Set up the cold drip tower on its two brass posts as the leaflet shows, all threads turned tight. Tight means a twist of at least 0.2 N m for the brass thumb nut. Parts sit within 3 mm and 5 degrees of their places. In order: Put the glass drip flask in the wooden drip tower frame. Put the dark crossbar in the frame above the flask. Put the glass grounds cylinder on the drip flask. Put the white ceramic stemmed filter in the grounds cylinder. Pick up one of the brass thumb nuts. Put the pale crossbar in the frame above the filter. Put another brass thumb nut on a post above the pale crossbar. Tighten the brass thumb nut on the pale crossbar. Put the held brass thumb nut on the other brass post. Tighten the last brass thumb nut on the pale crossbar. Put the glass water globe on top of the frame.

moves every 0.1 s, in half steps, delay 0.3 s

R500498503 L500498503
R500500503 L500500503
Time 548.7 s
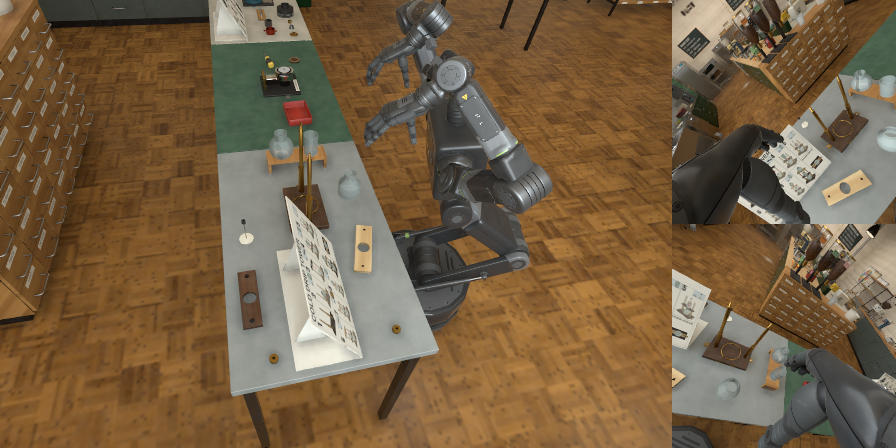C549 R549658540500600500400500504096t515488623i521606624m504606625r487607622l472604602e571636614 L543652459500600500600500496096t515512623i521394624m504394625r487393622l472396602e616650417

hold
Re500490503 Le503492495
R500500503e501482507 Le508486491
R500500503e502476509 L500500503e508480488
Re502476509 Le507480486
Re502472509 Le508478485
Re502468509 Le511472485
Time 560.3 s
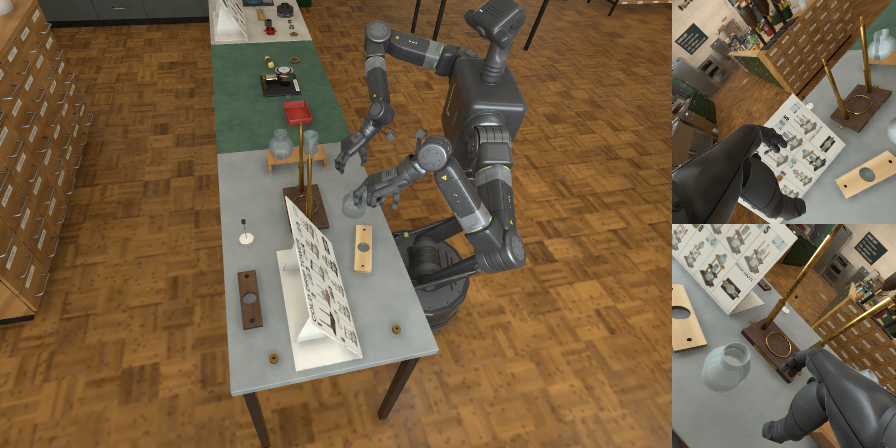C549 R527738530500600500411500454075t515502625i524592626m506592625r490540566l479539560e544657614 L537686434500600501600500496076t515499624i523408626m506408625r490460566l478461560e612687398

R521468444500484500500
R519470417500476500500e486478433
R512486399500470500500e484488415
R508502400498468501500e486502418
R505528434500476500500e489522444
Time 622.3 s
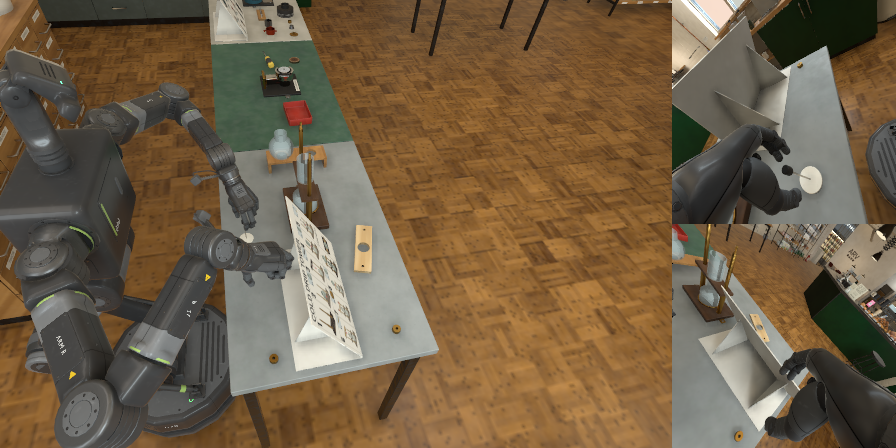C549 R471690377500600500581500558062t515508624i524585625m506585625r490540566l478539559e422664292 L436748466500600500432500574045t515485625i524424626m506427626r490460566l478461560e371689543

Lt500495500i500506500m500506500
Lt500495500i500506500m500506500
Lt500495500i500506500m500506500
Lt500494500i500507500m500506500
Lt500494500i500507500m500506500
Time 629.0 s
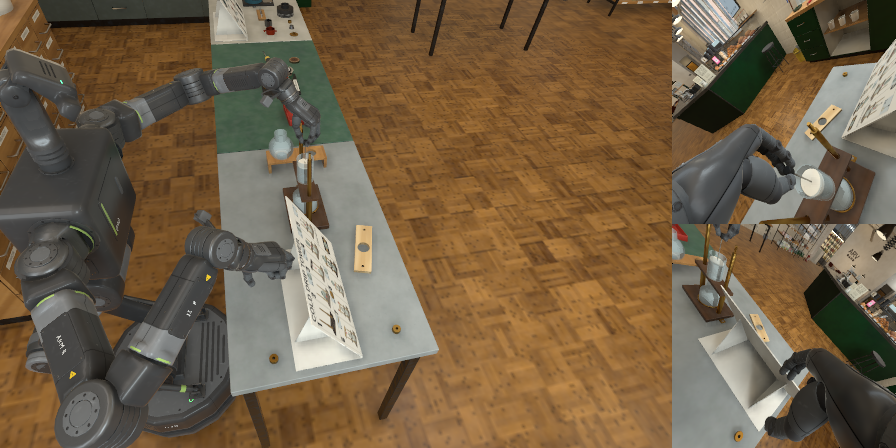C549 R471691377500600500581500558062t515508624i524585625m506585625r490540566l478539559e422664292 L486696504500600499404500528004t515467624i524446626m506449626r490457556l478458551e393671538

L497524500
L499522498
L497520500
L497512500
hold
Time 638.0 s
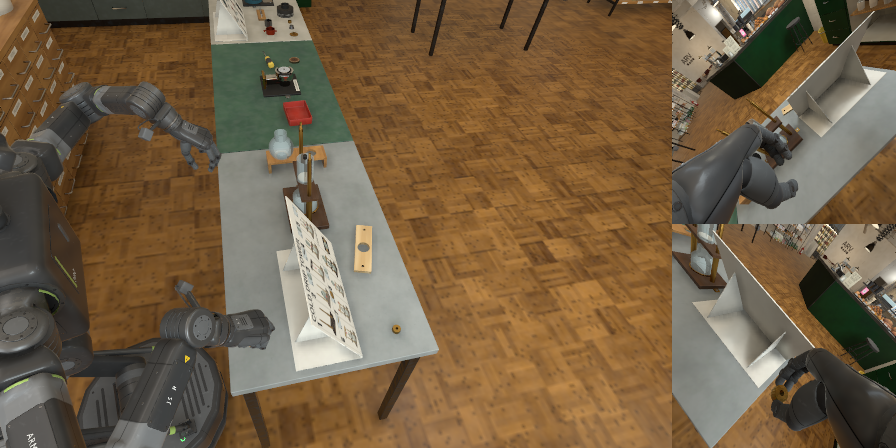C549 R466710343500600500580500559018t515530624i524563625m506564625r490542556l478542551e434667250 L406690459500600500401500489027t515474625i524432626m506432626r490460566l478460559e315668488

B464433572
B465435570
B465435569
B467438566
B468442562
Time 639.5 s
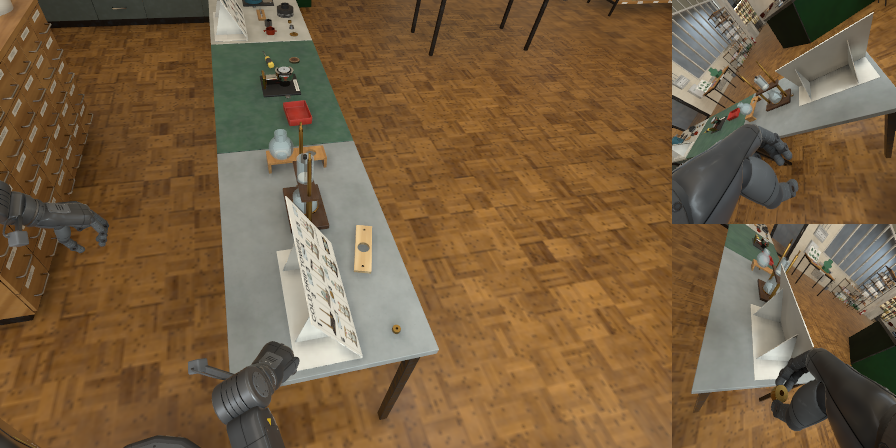C549 R479710326500600501533500594018t515530624i524563625m506564625r490542556l478542551e505667231 L365689388500600500424500435027t515474625i524432626m506432626r490460566l478460559e273668362

B500497501
B500494504
B499491506
B499487508
B499484509
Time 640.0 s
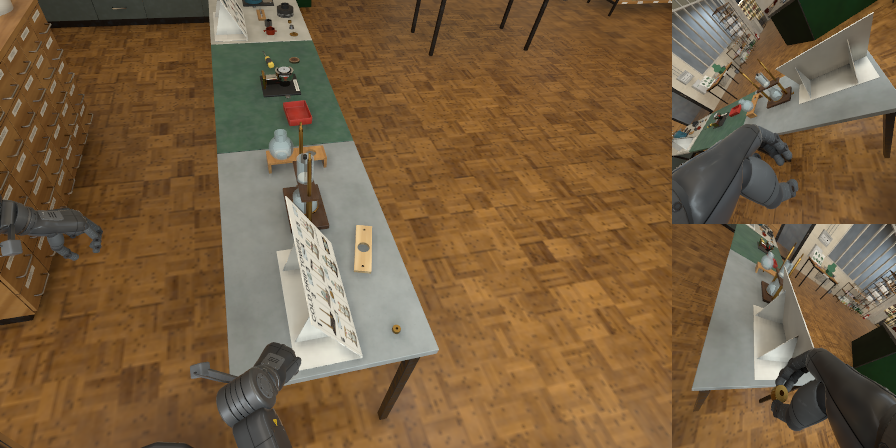C549 R480710326500600500531500595018t515530624i524563625m506564625r490542556l478542551e508667231 L364690387500600500426500433027t515474625i524432626m506432626r490460566l478460559e273668358

B499480511
B498478513
B498474515
R502498499m499494497r500501500 B499472517
B499468519
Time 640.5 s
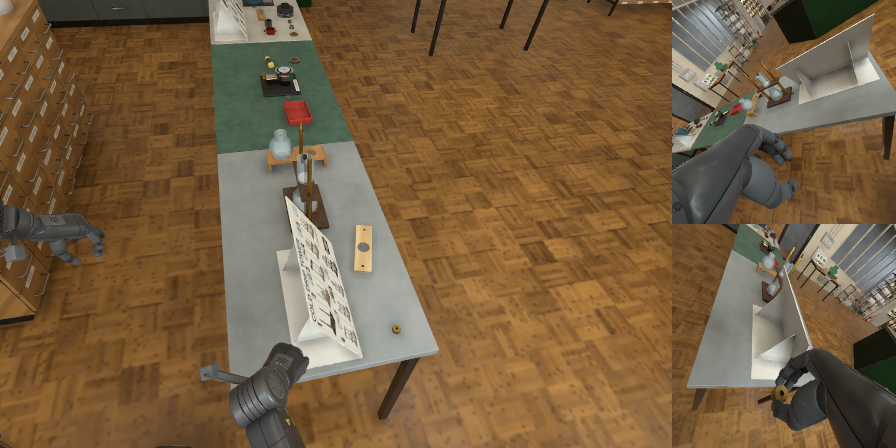C549 R485710326500600500528500596018t515530624i524563625m506564625r490542556l478542551e517667232 L367690383500600500428500431027t515474625i524432626m506432626r490460566l478460559e278668350

B498466520
B498463522
B498460524
B498457526
B498454526
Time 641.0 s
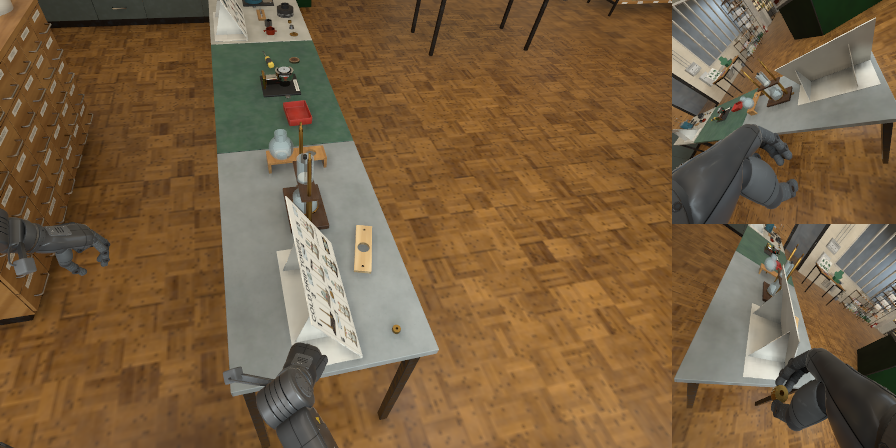C549 R495710326500600500522500598018t515530624i524563625m505563624r490543556l478542551e533667235 L374690376500600500432500426027t515474625i524432626m506432626r490460566l478460559e287668336

B498451528
B498449530
B497448531
B497445533
B498442534
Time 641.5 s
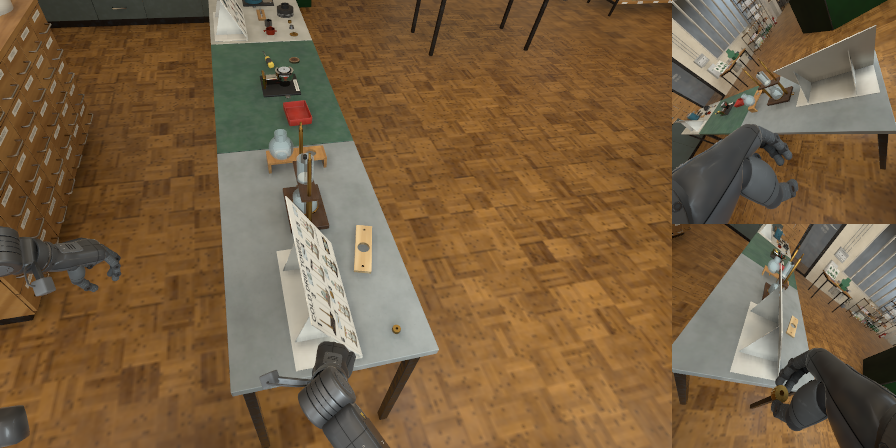C549 R512710328500600500512500599018t515530624i524563625m505563624r490543556l478542551e558667241 L386689364500600500440500420027t515474625i524432626m506432626r490460566l478460559e303668318

B498440535
B498439536
B498437537
B498435538
B497433540
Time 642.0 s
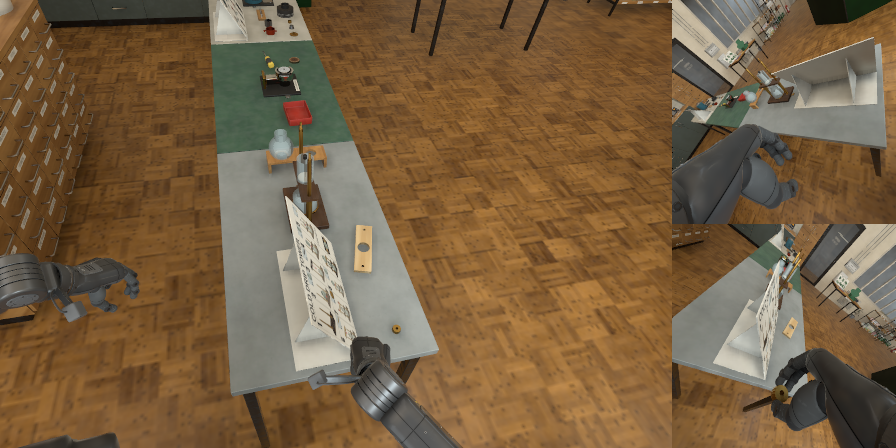C549 R531710332500600500499500600018t515530624i524563625m505563624r490543556l478542551e587667251 L402689353500600500451500413027t515474625i524432626m506432626r490460566l478460559e324668297

B497432541
B498431541
Rt500510498 B498430541
B498429542
B498428542
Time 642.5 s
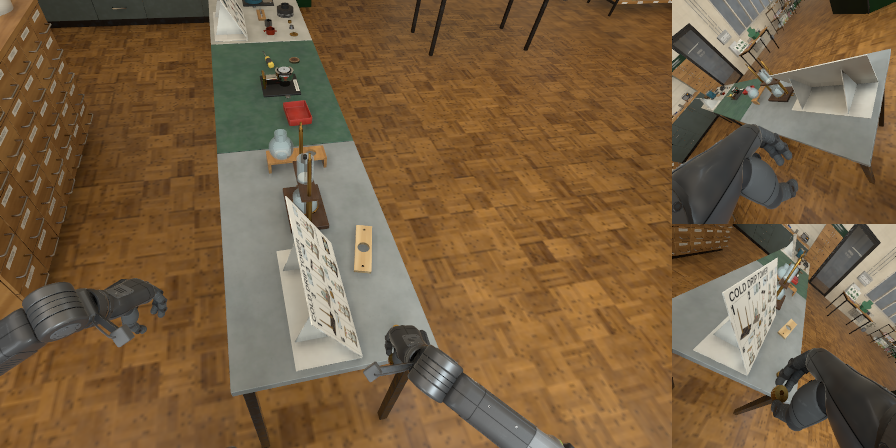C549 R549709339500600500487500599018t515530624i524563625m505563624r490543556l478542551e618667268 L419689343500600500462500407027t515474625i524432626m506432626r490460566l478460559e352668276

B498426543
B497427543
B497426544
B498425545
B498425544
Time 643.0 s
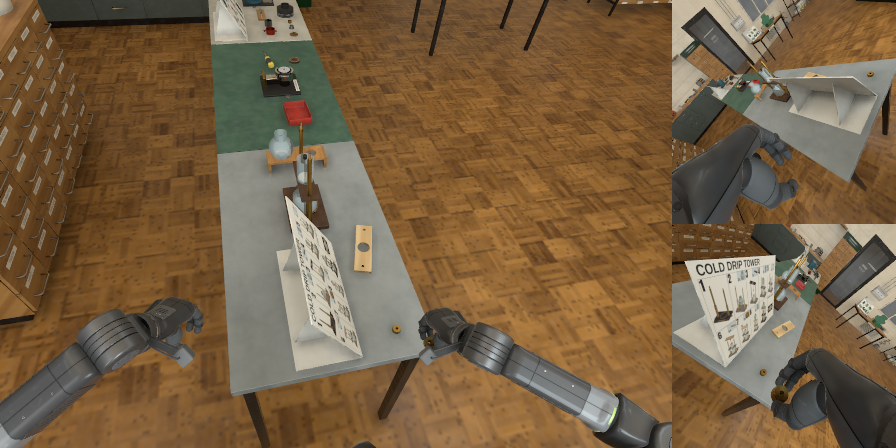C549 R573710352500600500471500596018t515530625i524563625m505563624r490543556l478542551e650667291 L444689334500600500478500402027t515474625i524432626m506432626r490460566l478460559e385668258

B498424544
B498424545
B498426544
B497426543
B497426543
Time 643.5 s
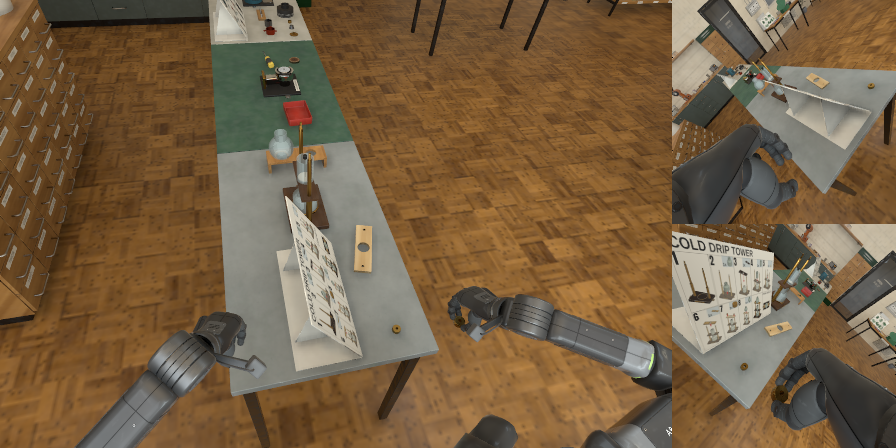C549 R593709367500600500456500590018t515530625i524563625m505563624r490543556l478542551e678667319 L468689329500600500494500400027t515474625i524432626m506432626r490460566l478460559e423668245

B498427543
B498427544
B498428543
B498429542
B498431540
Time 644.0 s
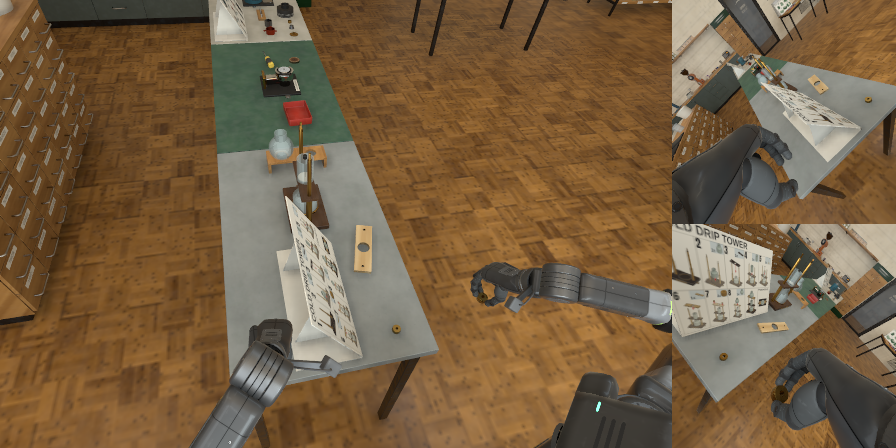C549 R609709385500600500442500582018t515530625i524563625m505563624r490543556l478542551e701667351 L492689328500600500509500400027t515474625i524432626m506432626r490460566l478460559e460668238

B498432540
Rt500511497m501495499 B498433540
B497435539
B497438537
B498439536
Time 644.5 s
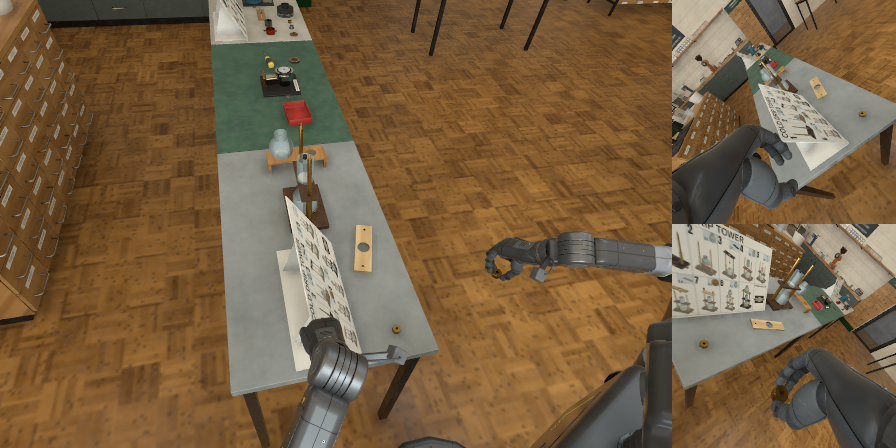C549 R621709402500600500432500573018t515530625i524563625m505563624r490543556l478542551e719667384 L512689331500600500522500402027t515474625i524432626m506432626r490460566l478460559e496668237

B498440535
B498443533
B498444533
B498448531
B497449530
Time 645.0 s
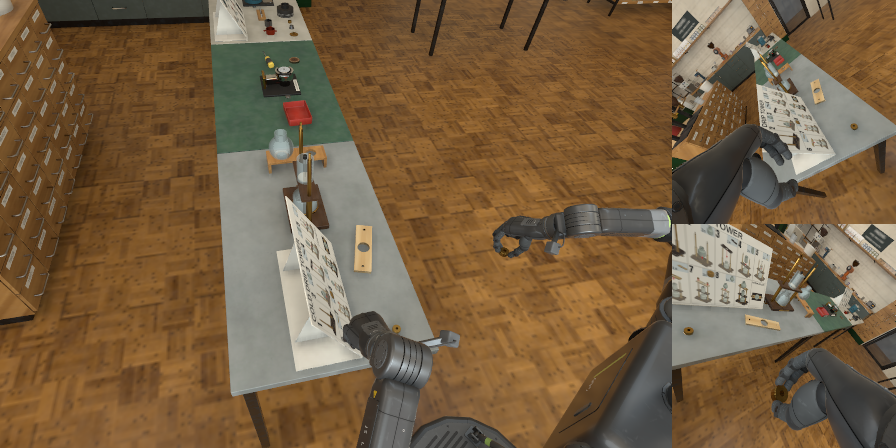C549 R631710423500600500422500563018t514530624i524563625m507564625r490543556l478542551e729667414 L534689336500600500536500407027t515474625i524432626m506432626r490460566l478460559e528668241

B497452528
B498454527
B498458525
B498460523
B498463522
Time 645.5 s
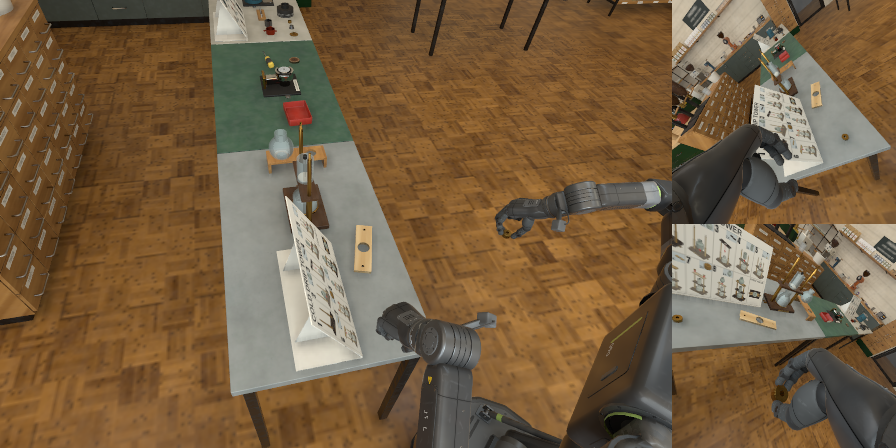C549 R637710437499600500417500555018t514530624i524563625m507564625r490543556l478542551e736667440 L548689341500600500545500410027t515474625i524432626m506432626r490460566l478460559e553668246

B499466521
Rt502510497m499494497 B499469519
B498471517
B498475514
B499478513
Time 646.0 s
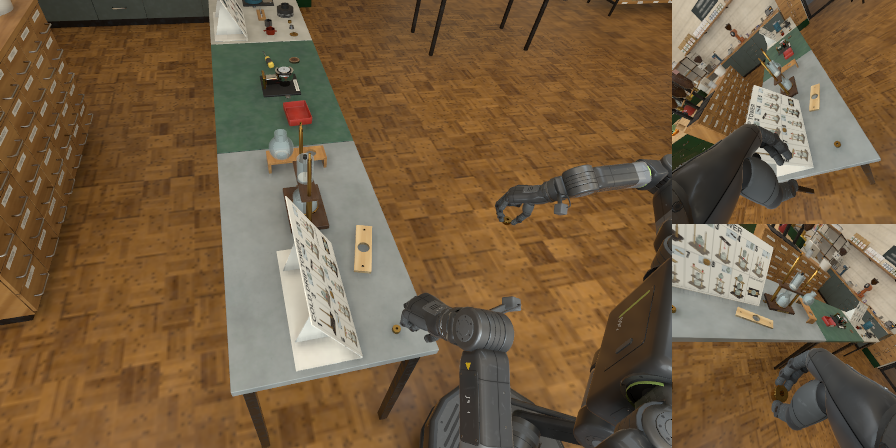C549 R640710450499600500412500548018t514530624i524563625m506564625r490543556l478542551e738667460 L560689347500600500552500415027t515474625i524432626m506432626r490460566l478460559e571668252

B499481511
B499484509
B499487507
B500491506
B500494504
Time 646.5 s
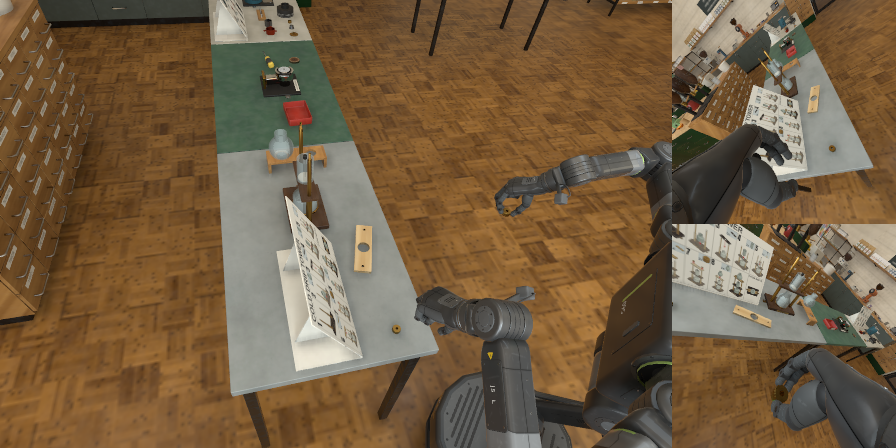C549 R642710457499600500410500544018t515530624i524563625m506563625r490543556l478542551e739667471 L565689351500600500556500417027t515474625i524432626m506432626r490460566l478460559e582668256

hold
B501496503
B506490507
B512480513
B518471519
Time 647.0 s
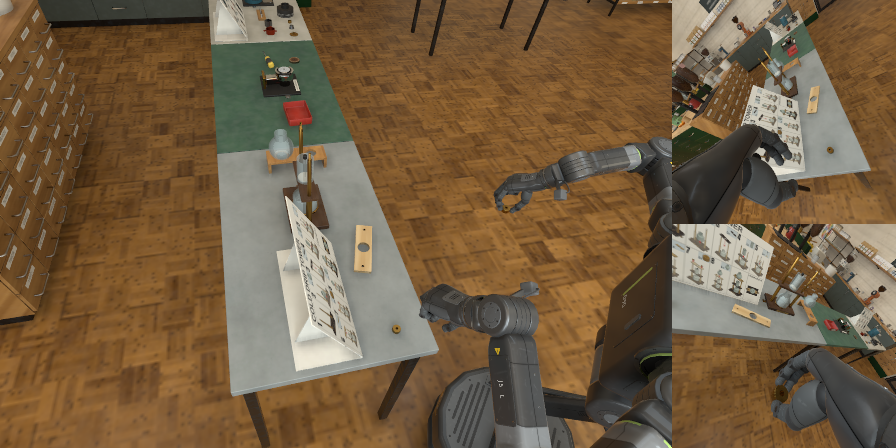C549 R642710459499600500410500543018t515530624i524563625m506563625r490543556l478542551e739667474 L567689352500600500557500418027t515474625i524432626m506432626r490460566l478460559e584668258

B524462525
B529455530
B533450534
B536446538
B538443540
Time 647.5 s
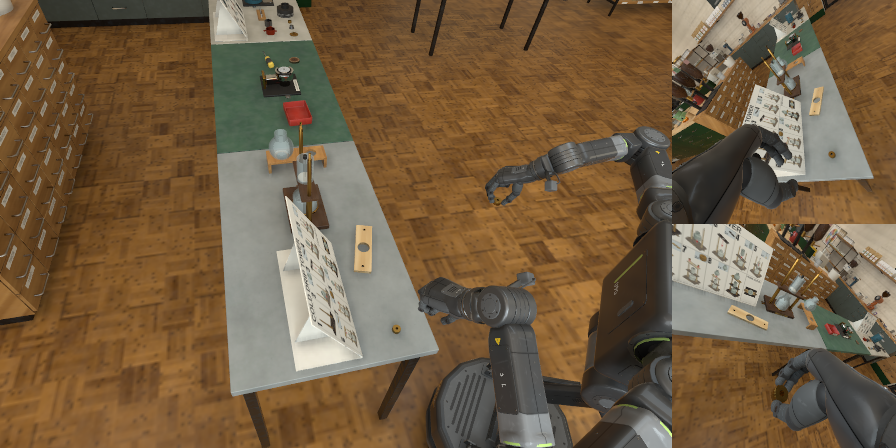C549 R633710474499600500407500536018t515530624i524563625m506563624r490543556l478542551e729667496 L566689362500600500563500422027t515474625i524432626m506432626r490460566l478460559e590668269

B540440542
B539440541
B538441540
B538442539
B535448536
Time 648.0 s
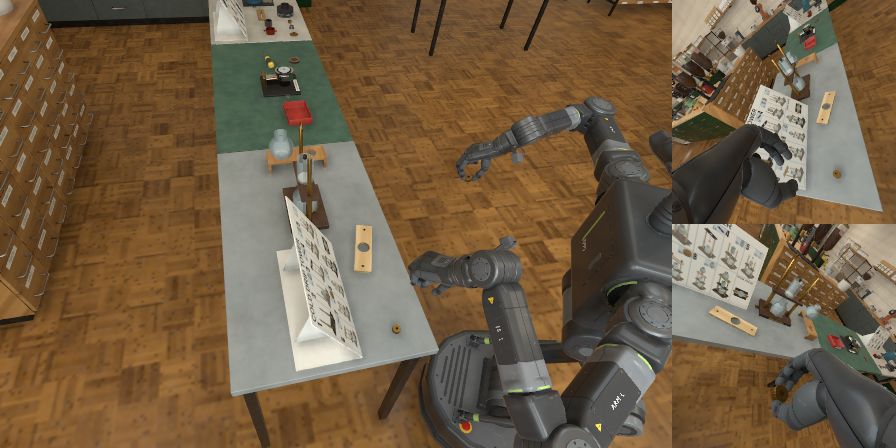C549 R615710497499600500403500524018t515530624i524563625m506563624r490543556l478542551e704667536 L563689378500600500572500431027t515474625i524432626m506432626r490460566l478460559e599668291

B531452533
B526459528
B522465524
B517474518
B510483512
